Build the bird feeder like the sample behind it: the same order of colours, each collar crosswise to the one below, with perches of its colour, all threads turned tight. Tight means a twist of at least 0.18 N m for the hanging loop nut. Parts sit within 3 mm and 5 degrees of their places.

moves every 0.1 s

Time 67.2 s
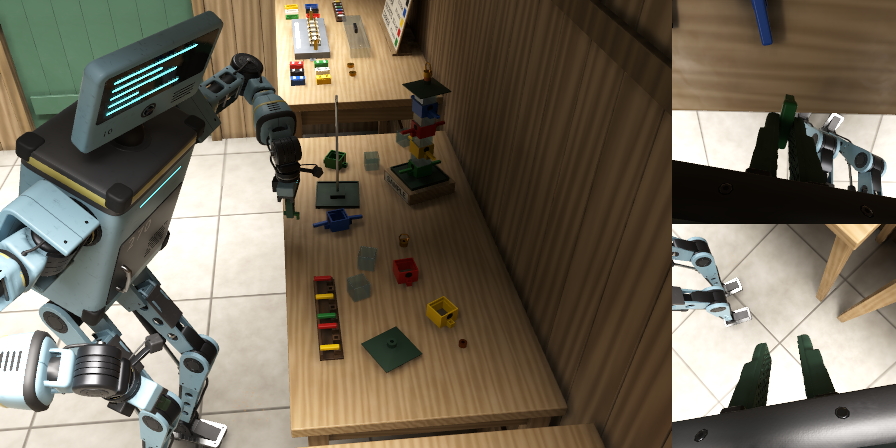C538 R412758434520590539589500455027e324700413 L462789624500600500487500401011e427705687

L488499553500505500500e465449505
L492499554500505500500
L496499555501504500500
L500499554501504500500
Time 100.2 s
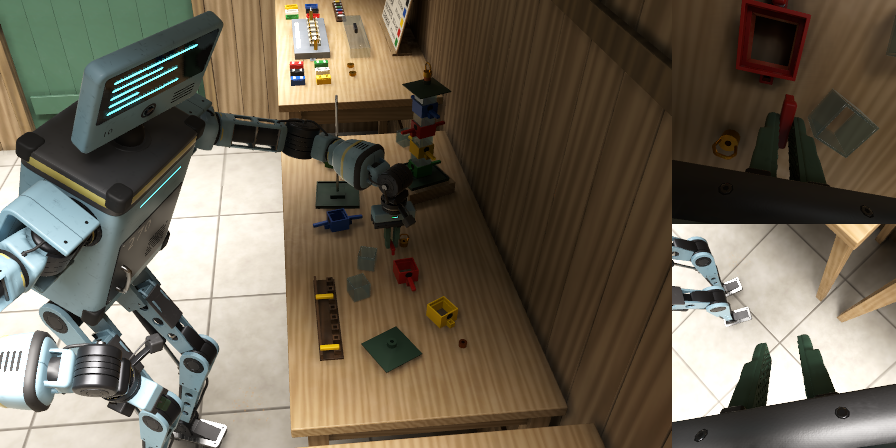C538 R412758434520590539589500455027e324700413 L534794590500600500402500482011e472733635

L500500500
hold
hold
hold
L508505500
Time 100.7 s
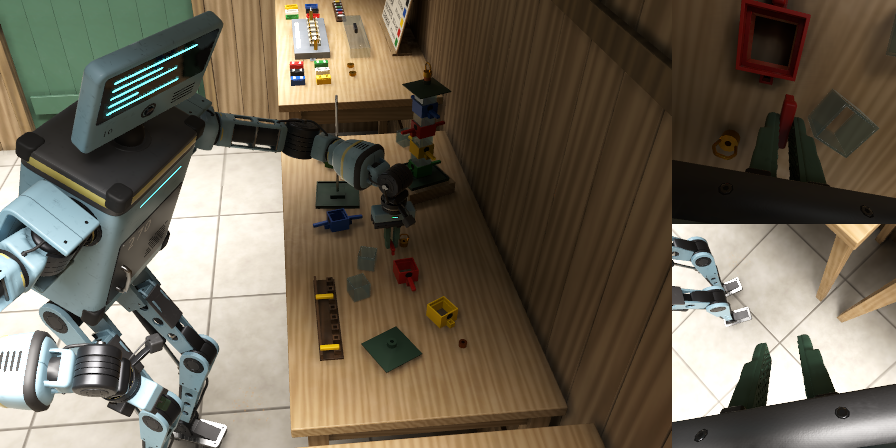C538 R412758434520590539589500455027e324700413 L534794590500600500402500482011e472733635

L515510500500499500500
L515514499
L511515499500499499500
L506513499
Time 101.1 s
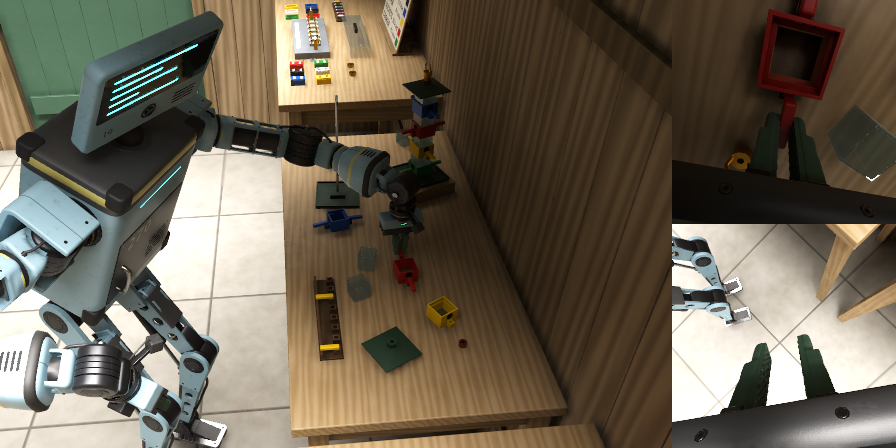C538 R412758433520590539589500455027e324700413 L540800590500600500402500480011e473734628

L502509499
L500508500
L500508500
L500509500
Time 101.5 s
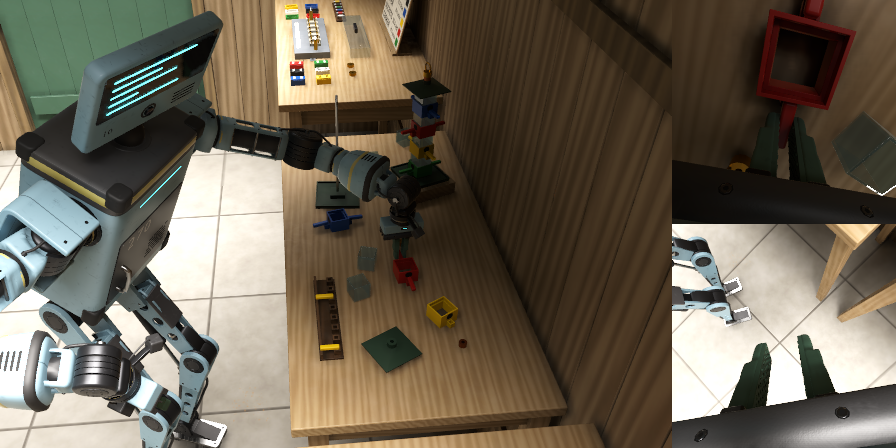C538 R412758434520590539589500455027e324700413 L540804590500600500402500480011e473736626

L500510500
L500507500
hold
hold
hold
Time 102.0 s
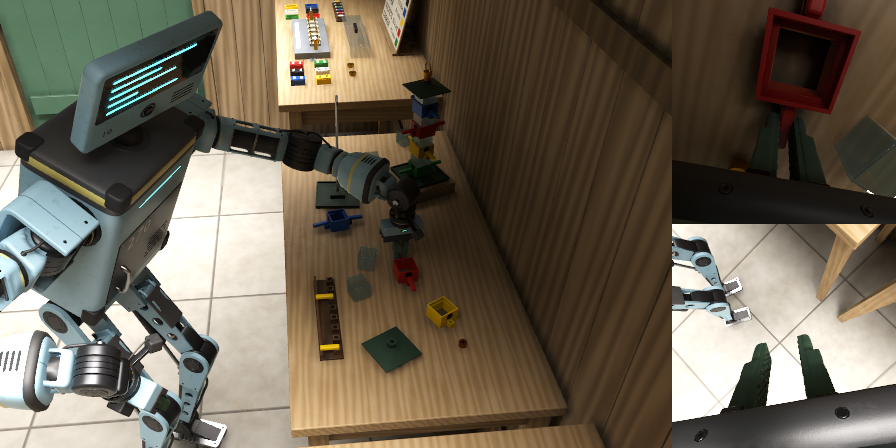C538 R412758434520590539589500455027e324700413 L540805589500600499402500481011e473736625

R508503506499503501500 L500503500501500500516
R516506514498506501500 L500502500
R526509522496509502500 L500494500
R532511528495511503500 L499482500
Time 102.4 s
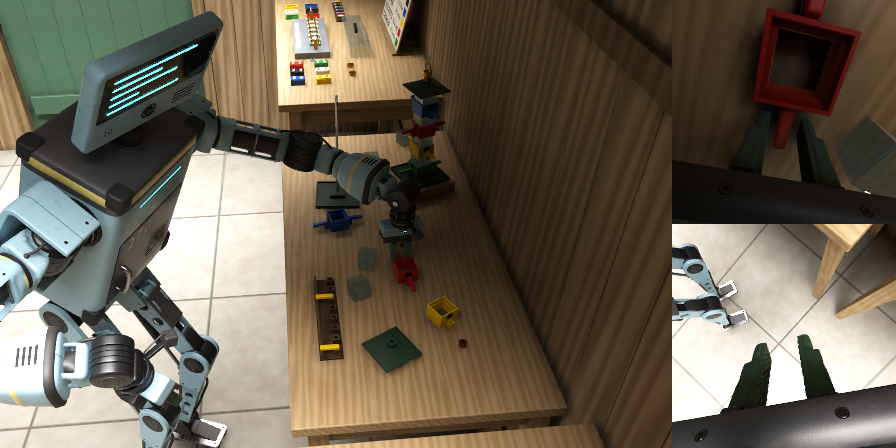C538 R418761439521592534585500447027e330706411 L540804589500600500402500481027e473736626

R535512532495513503500 L497470502500501500500
R536513532495514504500 L493461504500503500500
R537513532495514504500 L485457508500507500500
R537513533495514504500e560531506 L477458511500511501500
